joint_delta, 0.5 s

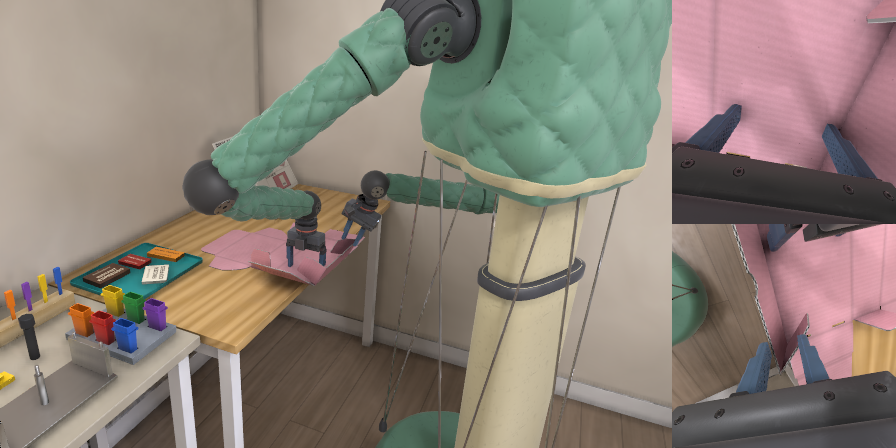R joints 10 18 -62 111 6 -82 -55, 461 110 87, 30 18 -94, 81 48 35, 34. L joints 23 51 -71 108 40 -70 1, 485 262 15, 0 0 -100, -85 -53 0, 100. Torso joints 945. Base. Camera -789 1015 798, 76 -52 -39, -55 -84 3

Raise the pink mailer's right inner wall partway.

R469613528545460670513479 L499498499493501506496501 B500500500
